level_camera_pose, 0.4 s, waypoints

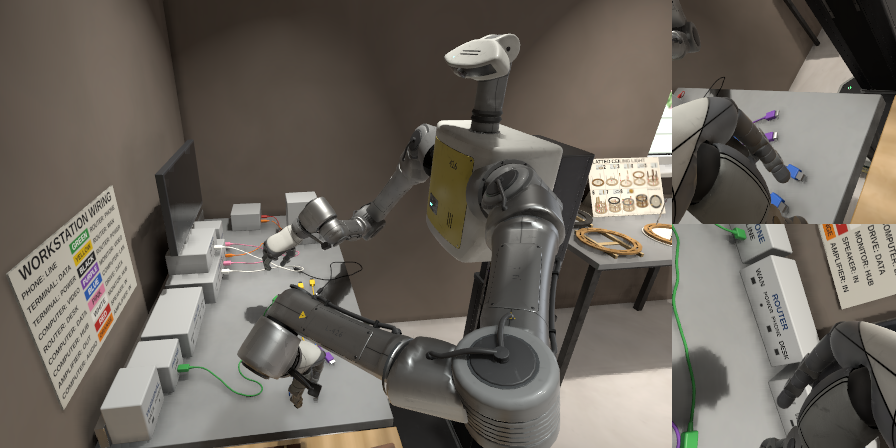R -179 618 1022, -24 88 42, -87 0 -50, 16, tips 15 28 134, 17 74 136, 7 47 80, -11 44 72. L -53 634 556, -8 100 4, -46 0 -89, 19, tips 15 -26 134, 16 -75 135, 7 -47 80, -11 -43 71. Base. Camera 776, 1 42 91, 100 -1 0
R455655506476588542413500450016t500500500i500500500m500500500r500500500 L487658389492600504454500411019t500500500i500500500m500500500r500500500 B500500500

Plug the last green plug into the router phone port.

R451665503498588548400500496017t501500500r500500501 L487659389492600504454500411019m499500499
